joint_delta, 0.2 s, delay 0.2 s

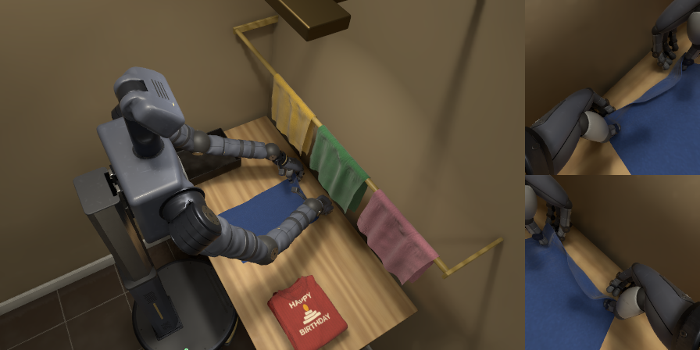R joints 33 7 -36 48 26 -35 10, 636 -93 823, 0 12 -99, 97 24 3, 13, tips 15 33 124, 21 61 125, 4 61 126, -12 60 121, -27 61 109. L joints 34 6 -36 46 29 -34 5, 640 83 823, 0 -12 -99, -96 28 -3, 8, tips 15 -35 125, 21 -57 126, 4 -59 126, -12 -59 122, -28 -61 110. Torso joints 881. Base. Camera -52 -693 2248, 33 49 -81, 86 -50 4

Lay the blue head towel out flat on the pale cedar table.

R516490499472508508490513t500493500i500506500m500506500r500508500l499509500 L512492499477507507492514t500506500i500494500m500494500r500495499l500493499 B500500500
